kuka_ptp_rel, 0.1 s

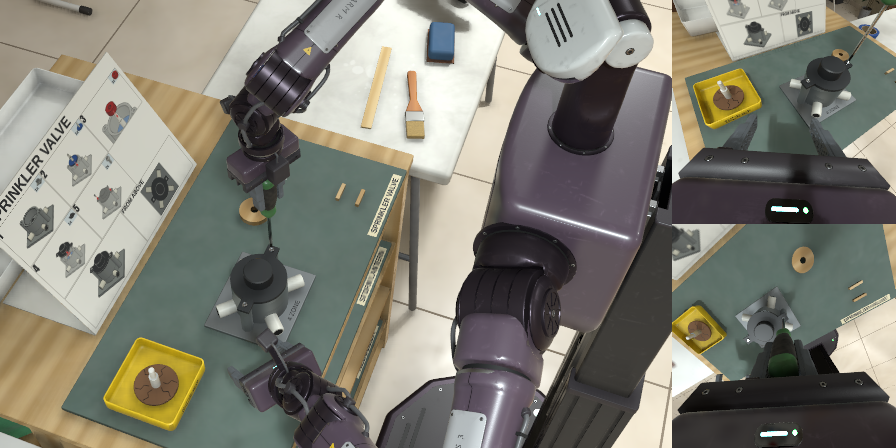R joints 119 5 -125 89 -57 31 21, 492 -6 256, -3 2 -100, -46 -89 0, 29. L joints -27 77 -16 126 -7 -15 -123, 423 218 130, 63 -43 -65, -57 -82 0, 76. Torso joints 816. Base. Camera 91 801 1434, 19 -55 -81, -94 -35 1

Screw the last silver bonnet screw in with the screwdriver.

R: PTP_REL {A1 1.27, A2 -0.86, A3 -1.71, A4 0.44, A5 2.07, A6 0.92, A7 -10.20}
R: GRIP(0.3)
